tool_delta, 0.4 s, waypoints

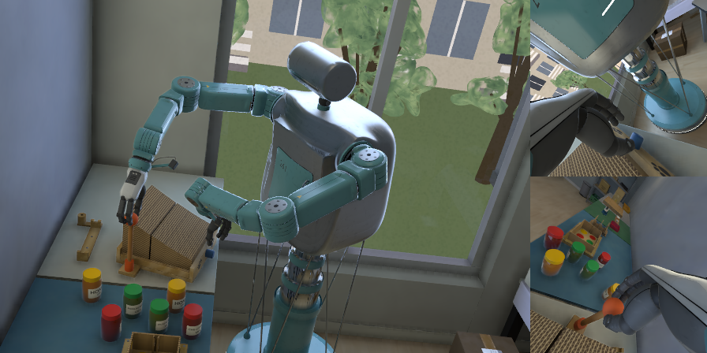R -246 957 1468, 0 100 0, -31 0 -95, 31, tips 15 22 124, 21 67 126, 4 68 125. L -1 1058 1559, -8 100 2, -61 -4 -79, 37, tips 15 -20 125, 21 -73 126, 4 -73 125. Base. Camera 1941, 7 46 88, 99 -14 0

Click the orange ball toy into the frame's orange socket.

R500500504500500500485t501509498i499494498m500499500 Lt500500500i500500500m500499500 B500500500
